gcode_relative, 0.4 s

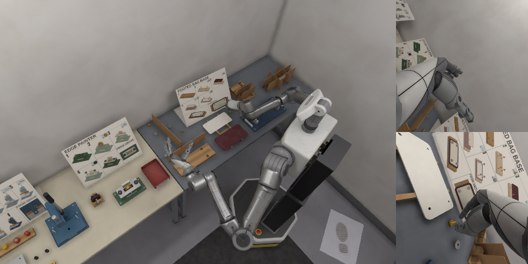R 606 -203 45, 18 -35 -92, 96 29 7, 6, tips 16 34 135, 17 67 136, 7 47 80, -11 44 71. L 508 452 488, 57 -81 17, -82 -57 2, 104, tips 9 10 133, 25 -112 135, 7 -113 135, -11 -113 131. Base. Camera -15 993 1735, 33 -43 -84, -75 -66 4

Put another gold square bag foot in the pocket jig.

T1 G91 G1 X0.8 Y0.1 Z-15.7
